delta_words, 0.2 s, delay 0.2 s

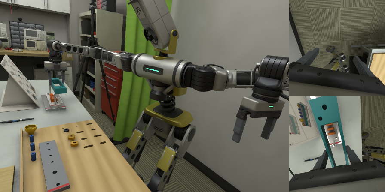R -488 277 970, 1 100 0, 83 -1 56, 55. L 353 235 453, 0 100 0, -95 0 -32, 110. Base. Camera 441, 3 30 95, 99 -11 0

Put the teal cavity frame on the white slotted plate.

R left 61 down 7 away 66 tipaway 0 close 11 L right 0 B500500500
